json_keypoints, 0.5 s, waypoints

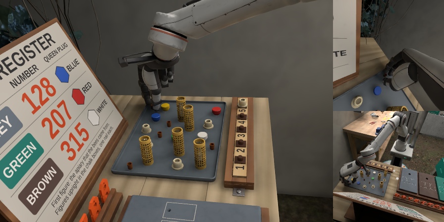R 794 -274 33, 5 -7 -100, 56 -82 8, 17, tips 21 48 176, 34 86 178, 9 85 178, -14 57 94, -30 56 85. Camera 479 542 498, 28 -82 -50, -96 -27 -9
{"arm": {"points": [788.3, -265.7, 152.3, 783.8, -259.0, 31.1, 804.3, -289.3, 34.2], "thumb": [21.3, 47.5, 176.4], "index": [33.6, 85.7, 177.7], "middle": [8.8, 85.5, 177.9], "ring": [-14.1, 56.9, 94.1], "little": [-30.0, 55.8, 84.7]}}

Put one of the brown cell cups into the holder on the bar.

{"arm": {"points": [788.0, -272.7, 152.0, 783.4, -265.9, 30.9, 803.9, -296.1, 33.9], "thumb": [21.4, 47.7, 177.2], "index": [33.5, 86.0, 178.5], "middle": [8.8, 85.9, 178.3], "ring": [-14.2, 56.9, 94.2], "little": [-30.3, 55.7, 85.3]}}
